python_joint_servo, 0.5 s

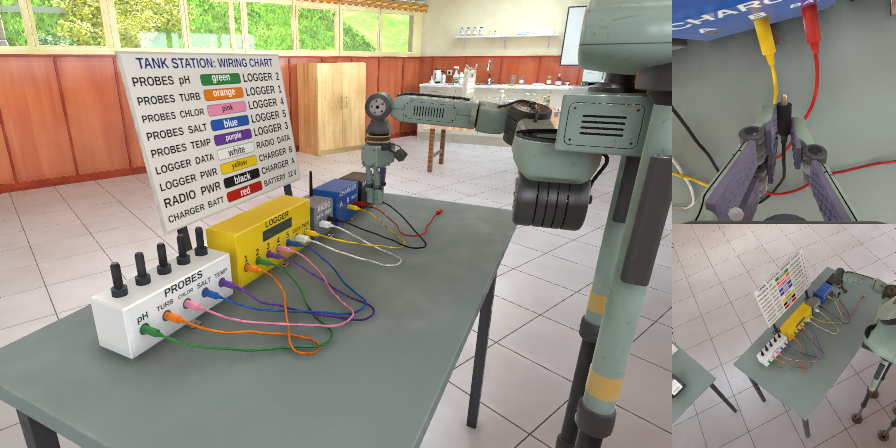R joints 82 102 -84 96 102 -95 28, 663 -287 82, -1 -1 -100, -23 -97 1, 12. Torso joints 619. Base. Camera 199 833 436, 44 -83 -34, -88 -47 0
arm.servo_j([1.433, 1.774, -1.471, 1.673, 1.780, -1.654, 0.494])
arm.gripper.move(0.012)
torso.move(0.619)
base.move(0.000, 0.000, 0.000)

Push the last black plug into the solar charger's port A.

arm.servo_j([1.280, 1.733, -1.520, 1.603, 1.737, -1.620, 0.329])
arm.gripper.move(0.000)
torso.move(0.617)
